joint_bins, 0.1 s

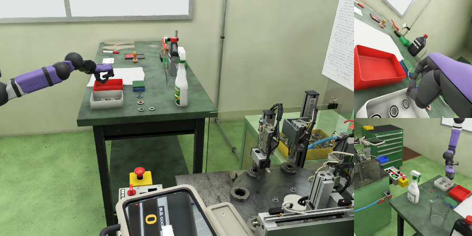R joints -48 -7 117 -30 -49 11, 218 430 156, 12 36 -93, 30 88 38, 0, tips 18 39 104, 21 52 103, 7 33 73, -8 29 66, -17 31 59. Torso joints 400. Base. Camera 984 -780 668, -28 84 -46, 95 32 1

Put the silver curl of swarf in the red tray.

116 134 121 137 124 124 0 128 128 128 128 128 128 128 128 128 128 128 128 128 128 128 128 128 128 128
